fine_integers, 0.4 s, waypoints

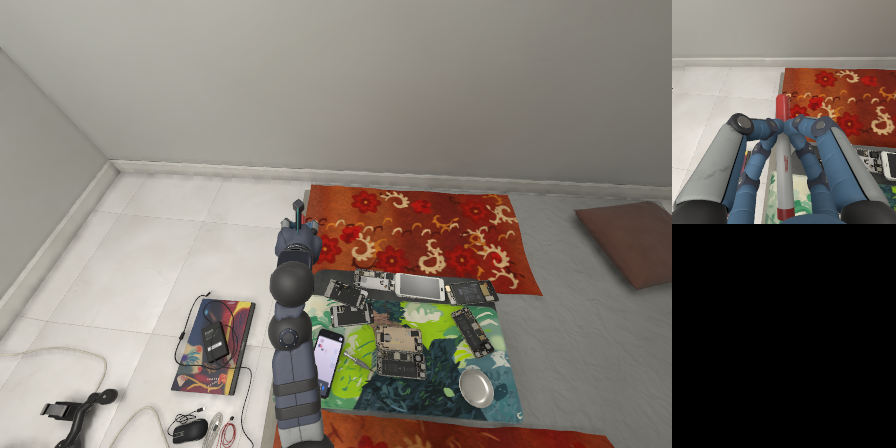R 603 116 572, 77 13 -63, -38 -70 -61, 7, tips 0 -9 143, 8 1 143, 4 13 145, -15 -5 145. Base. Head 4 57. Camera 270 5 1130, 54 4 -84, 7 -100 0
60309,11642,57250,-23346,8925,-10284,682,0,-936,14271,771,67,14261,437,1346,14491,-1532,-525,14547,0,0,0,722,9953

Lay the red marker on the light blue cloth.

58029,19471,59708,-24013,5759,-10170,0,0,-661,14122,8,1,13837,0,116,13839,-145,18,13861,-8,-16,0,724,9953
